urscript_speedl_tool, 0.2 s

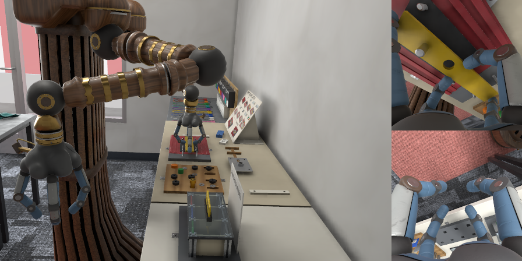R -326 445 729, 0 100 0, 93 0 37, 60, tips 0 -40 179, 40 0 179, 0 40 179, -40 0 179. L -5 596 1709, 0 100 -4, 100 0 4, 37, tips 0 30 163, 129 0 170, -1 -26 163, -132 0 169. Base. Camera 644, 2 29 96, 100 -5 0

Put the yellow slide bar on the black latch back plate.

speedl(in_tool([-0.001, 0.001, 0.001, 0.00, 0.00, 0.00]), a=5) # right
rq_move(177) # right
set_thumb([0.000, 0.000, 0.000]) # right
set_index([0.000, 0.000, 0.000]) # right
set_middle([0.000, 0.000, 0.000]) # right
set_ring([0.000, 0.000, 0.000]) # right
speedl(in_tool([0.002, 0.000, 0.036, 0.00, 0.00, 0.00]), a=5) # left
rq_move(226) # left
set_thumb([0.000, 0.000, 0.000]) # left
set_index([0.000, 0.000, 0.000]) # left
set_middle([0.000, 0.000, 0.000]) # left
set_ring([0.000, 0.000, 0.000]) # left
set_base([0.000, 0.000, 0.00])
